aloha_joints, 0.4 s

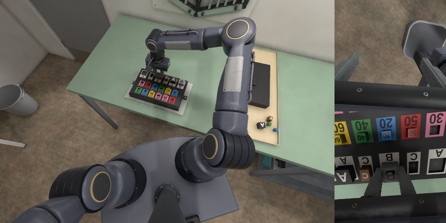R joints 16 66 46 83 -69 70 -95, 539 -104 73, 0 -1 -100, 55 83 -1, 27. L joints -7 -31 -33 106 -34 91 -20, 171 461 357, 0 0 -100, 10 -99 0, 110. Torso joints 574. Base. Head -15 66. Camera 28 -14 745, 39 -10 -91, -26 -97 0
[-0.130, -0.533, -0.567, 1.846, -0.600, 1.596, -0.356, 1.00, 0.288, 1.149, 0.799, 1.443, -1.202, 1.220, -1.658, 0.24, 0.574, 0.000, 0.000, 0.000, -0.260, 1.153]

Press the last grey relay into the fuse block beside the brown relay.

[-0.131, -0.529, -0.567, 1.843, -0.598, 1.598, -0.355, 1.00, 0.290, 1.184, 0.772, 1.432, -1.220, 1.187, -1.648, 0.01, 0.573, 0.000, 0.000, 0.000, -0.260, 1.153]
